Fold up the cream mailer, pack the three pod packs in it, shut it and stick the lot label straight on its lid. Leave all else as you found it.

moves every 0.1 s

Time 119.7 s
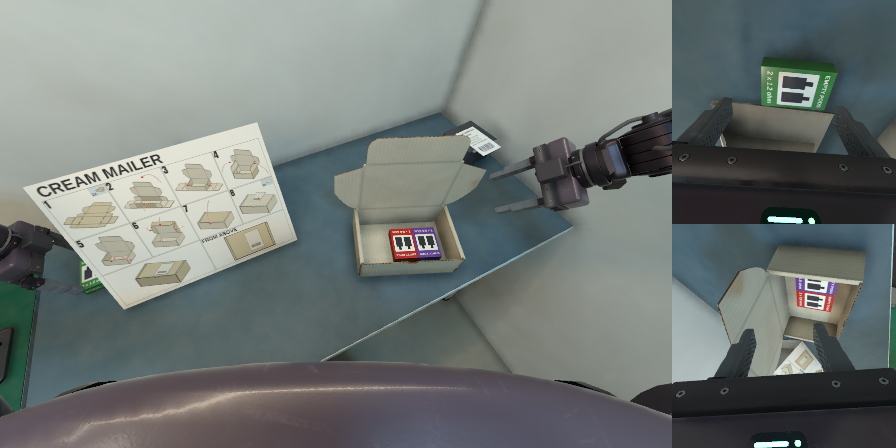C556 R585605341441577525500531405060e634549245 L361641318524596512454501589106e372551244 E500556

R517498530484495519500 L497505511
R512501526484495516500
R510501523484496514500e469480567
R509500521485497513500
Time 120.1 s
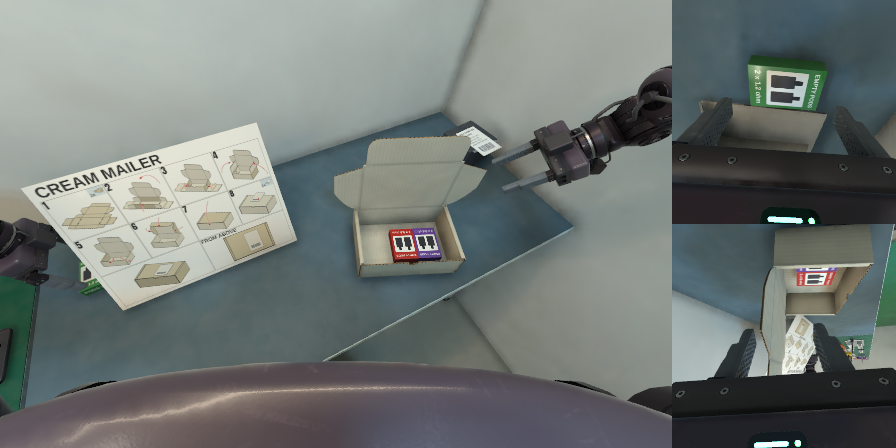C556 R591606352423563502502506400060e625538272 L360642320523597512454500589106e372553246 E500556

R508498519488498510500
R503498511494499505500
R500498502499499502500 L500499499
hold
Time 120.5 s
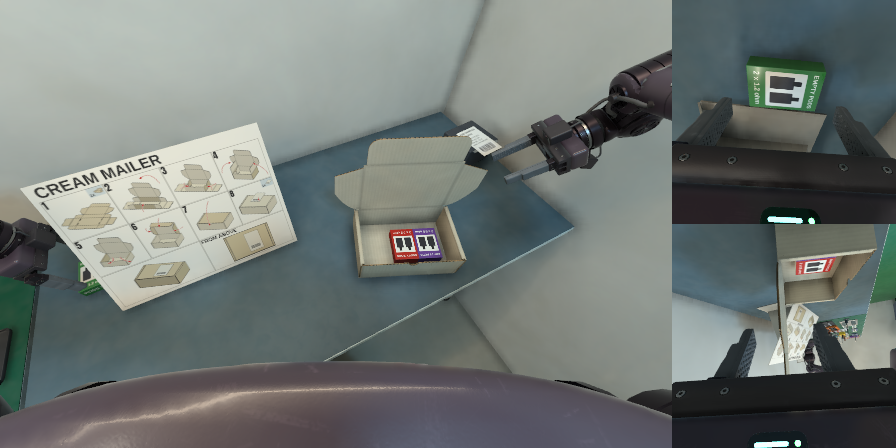C556 R592605356418557496504498400060e615537286 L360642319523597512454500589106e372553245 E500556

hold
hold
hold
R500500500 L500500500
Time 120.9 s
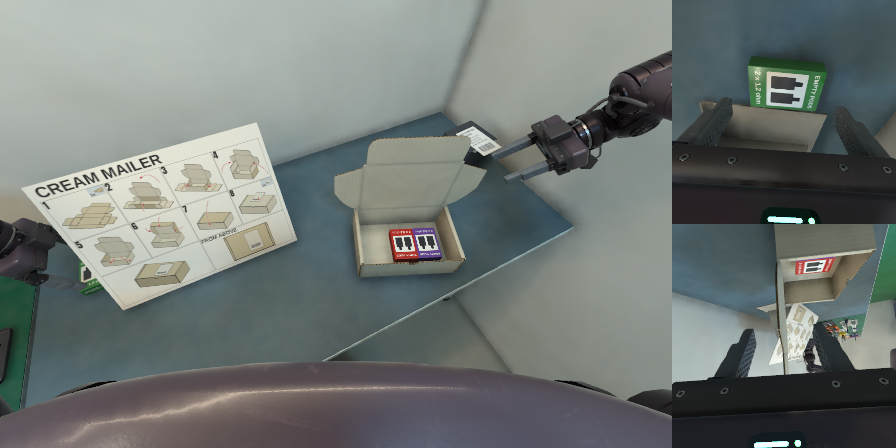C556 R592605356418557496504499400060e615537287 L360642320523597512454500589106e372553246 E500556

R500499500 L500500500
hold
hold
L501501499
L501509498
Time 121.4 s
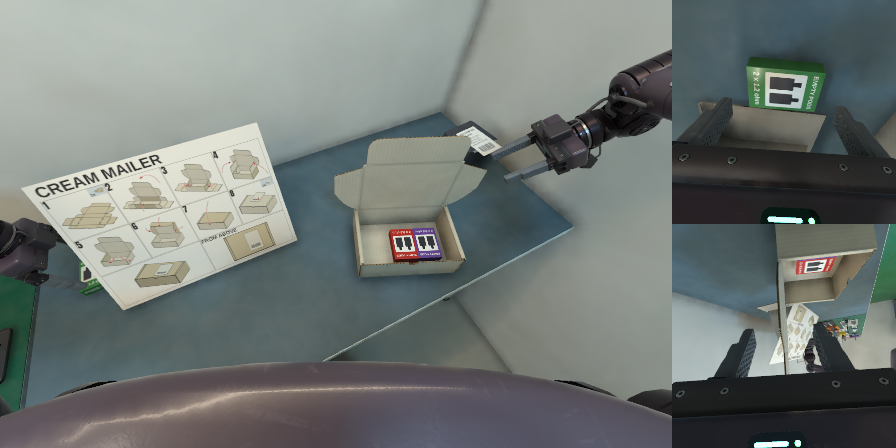C556 R592605357418557496504499400060e614537287 L360642320523597512454500589106e372553246 E500556

L500519498
L500526499
L500527499
L501516499500501501500
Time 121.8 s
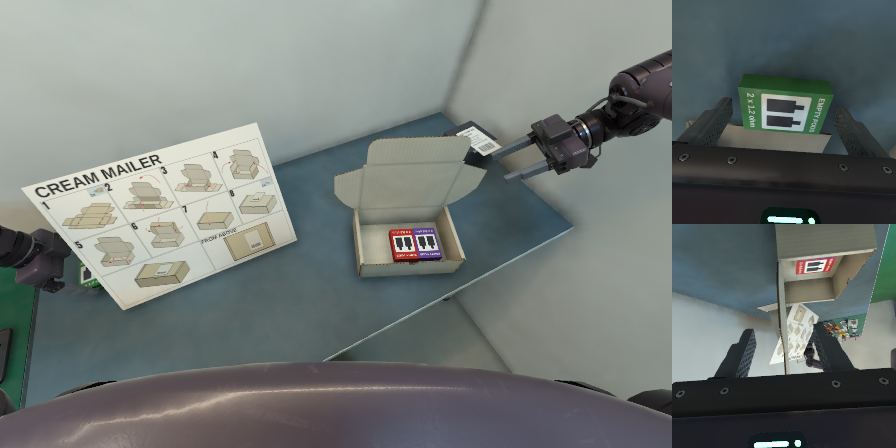C556 R592605357418557496504499400060e614537287 L360653320523597512454500589106e373556249 E500556

L501504499
hold
hold
L500499499
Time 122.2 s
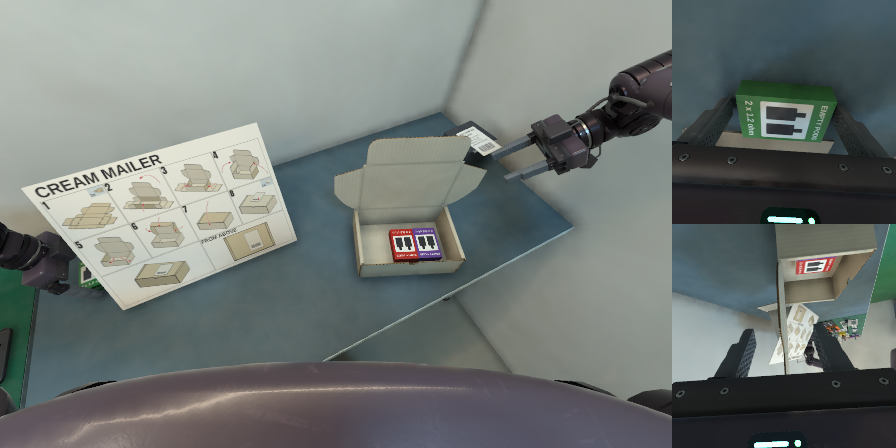C556 R592605357418557496504499400060e614537287 L360654320523597511455500589106e373556249 E500556

hold
L500499499500500500472
hold
hold
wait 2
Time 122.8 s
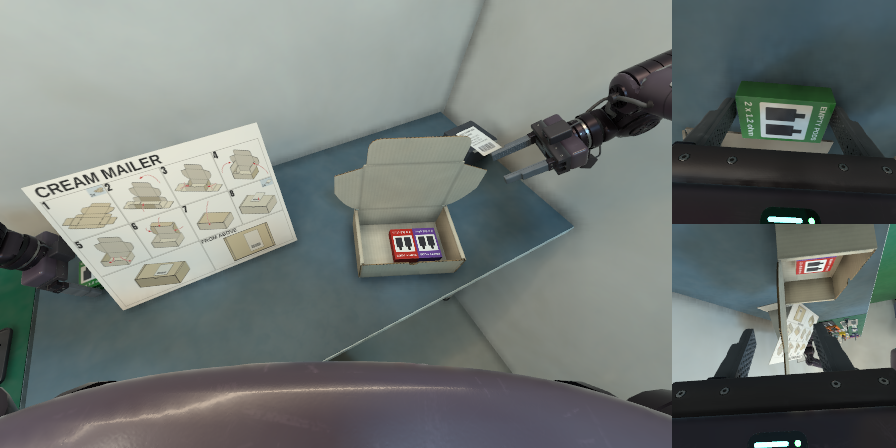C556 R592605357418557496504499400060e614537287 L360654319523597511455500589091e373556249 E500556

L501499499
hold
hold
L501494499
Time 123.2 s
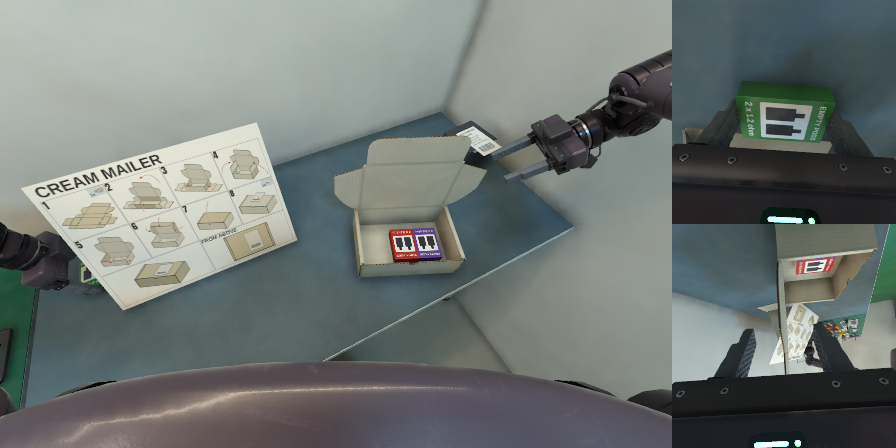C556 R592605357418557496504499400060e614537287 L360654319523597511455500589084e373556249 E500556

L501484499
L500473491
L500466476
L503465461
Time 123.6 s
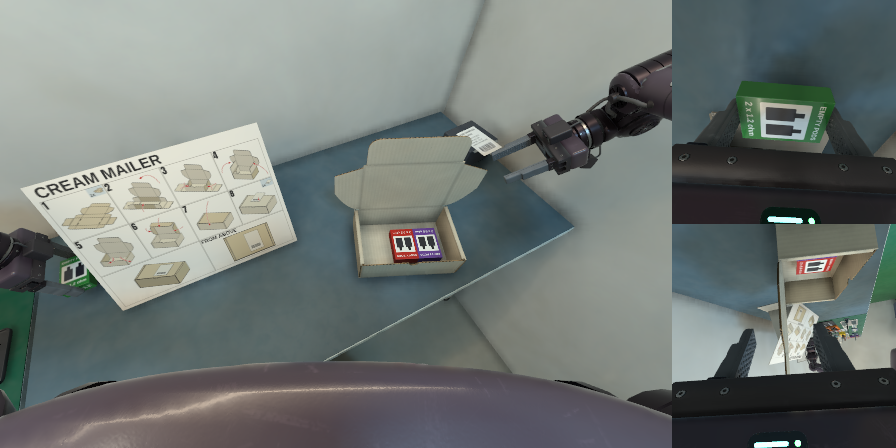C556 R592605356418557496504499400060e615537286 L360642313522597512455500589084e372551242 E500556

L508469449e503474451
L521474449500501499500e508475450
L538479459500503499500e511480456
L551483469500504499500
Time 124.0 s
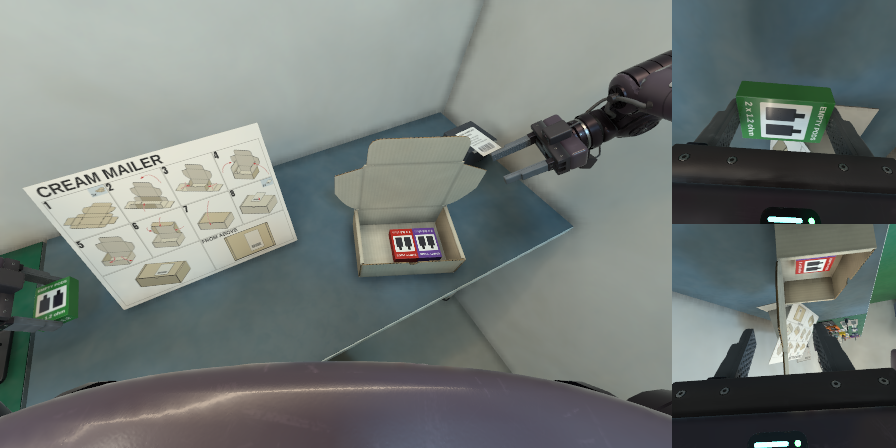C556 R592605357418557496504499400060e615538288 L371632293523597511457499590084e375539220 E500556

L559485480500505499500
L563489492499505499500
L564492503500506500500
L564494511500506500500
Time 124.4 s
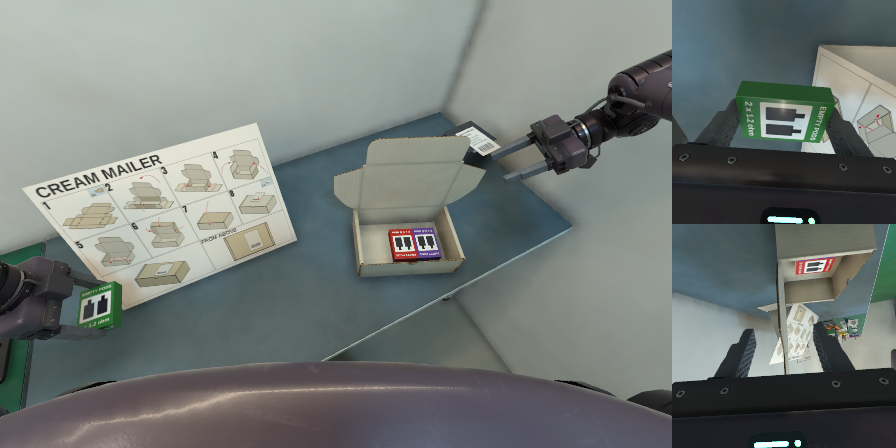C556 R592606357418557496504499400060e614538288 L399627291523597509465500594084e378537213 E500556

L563496517500506499500
L562497519500506499500
L563497519500506499500
L563497519500506500500
